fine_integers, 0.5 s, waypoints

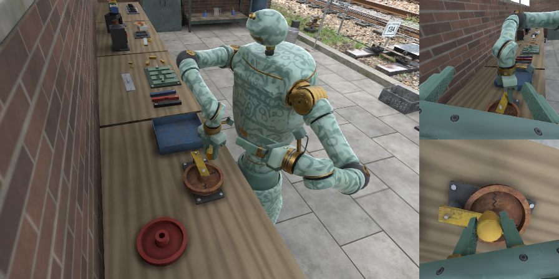R 417 108 138, 0 0 -100, -25 97 0, 35. L 419 323 363, 24 -97 -7, -90 -20 -40, 110. Base. Camera 855 754 842, -43 -65 -63, -85 53 4
41738,10813,13768,-3939,31130,8,3489,41868,32349,36292,12569,-14774,16240,11000,0,0,0

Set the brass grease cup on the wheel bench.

32507,6750,8795,6231,30863,-4,3,41860,32332,36262,12580,-14775,16233,11000,9,-13,2
